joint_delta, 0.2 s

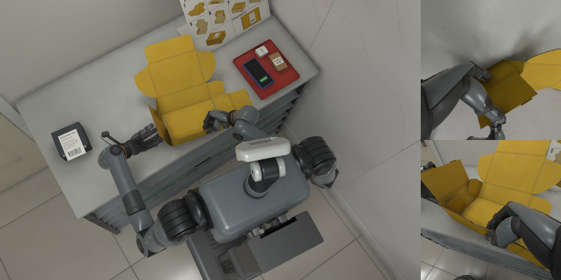R joints -12 25 -33 125 22 -59 44, 412 -46 60, -17 54 -82, 99 9 -14, 0, tips 17 38 122, 24 53 124, 6 52 124, -13 51 121. L joints -3 21 2 101 86 -81 101, 491 155 104, 18 -96 23, -7 22 97, 95, tips 17 9 123, 29 -101 125, 6 -103 124, -18 -104 121. Torso joints 724. Base. Camera -85 245 1572, 28 -18 -94, -44 -90 4

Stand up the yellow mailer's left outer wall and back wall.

R515501505489529480501500t503529485i500491496m500491496r500497499 L499479503472505531364496t500498501i500500500m500501501r501503500 B500500500
